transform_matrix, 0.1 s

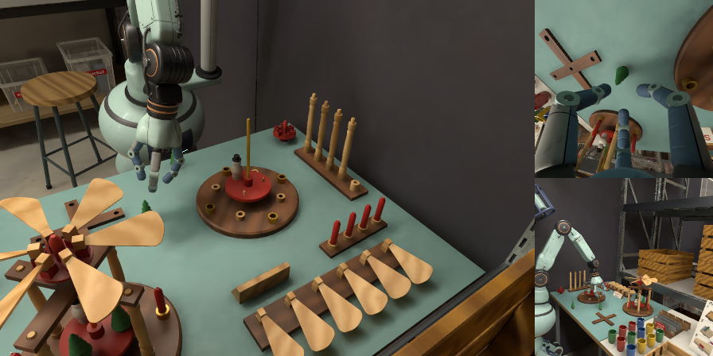R 355 -144 915, 6 -27 -96, 80 58 -11, 43, tips 0 -29 147, 25 15 146, -26 15 147. Base. Camera 1016 -296 1432, -65 44 -62, 54 84 4
matrix: -0.591 0.804 0.062 0.355 0.764 0.583 -0.275 -0.144 -0.257 -0.115 -0.959 0.915; gripper: 0.043; thumb: 0.000 -0.029 0.147; index: 0.025 0.015 0.146; middle: -0.026 0.015 0.147
base: 0.000 0.000 0.000

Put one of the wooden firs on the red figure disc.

matrix: -0.596 0.802 0.045 0.355 0.751 0.576 -0.323 -0.164 -0.285 -0.158 -0.945 0.905; middle: -0.025 0.015 0.147
